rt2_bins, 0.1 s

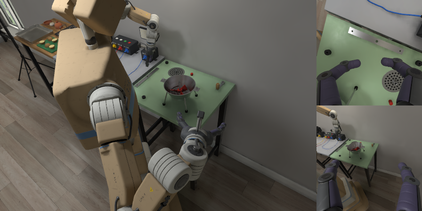R 302 -301 465, 44 80 -41, 84 -53 -12, 126, tips 0 -74 146, 0 74 147. L 276 548 150, -20 11 -97, 48 87 0, 40, tips 0 32 133, 0 -25 130. Base. Camera 96 -765 1046, 11 70 -70, 96 -25 -10

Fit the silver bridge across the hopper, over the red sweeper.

0 128 128 128 128 128 128 0 128 128 128 128 128 128 125 134 120 130 132 121 188 128 128 128 128 128 128 128 128 128
